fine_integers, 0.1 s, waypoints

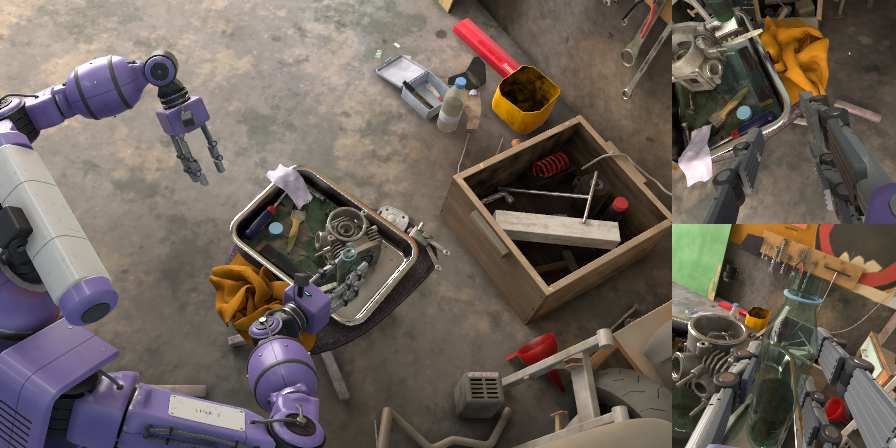R 796 -77 531, 94 30 -17, 32 -94 12, 45. L 634 283 556, 9 -66 -75, -99 -14 0, 44. Camera 251 -699 2062, 32 41 -85, 86 -50 9
79592,-7721,53141,-22626,-5031,-19401,4547,63350,28319,55644,19385,-16837,7379,4381

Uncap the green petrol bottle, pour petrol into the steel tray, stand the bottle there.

79667,-8139,47081,-21996,-3970,-18808,3903,63355,28319,55637,19391,-16840,7378,4380
